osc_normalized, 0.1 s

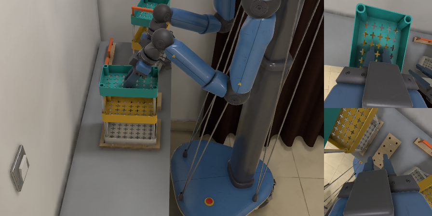R 386 -86 233, 33 23 -91, 58 -82 0, 30. L 463 78 292, 53 -9 -85, -17 -99 0, 22. Base. Camera 532 1216 1264, -12 -71 -70, -99 14 3

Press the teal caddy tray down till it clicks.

[0.000, 0.000, 0.000, 0.000, 0.000, 0.000, 0.35, -0.001, 0.000, -0.019, 0.000, 0.000, 0.000, 0.53, 0.000, 0.000, 0.000]
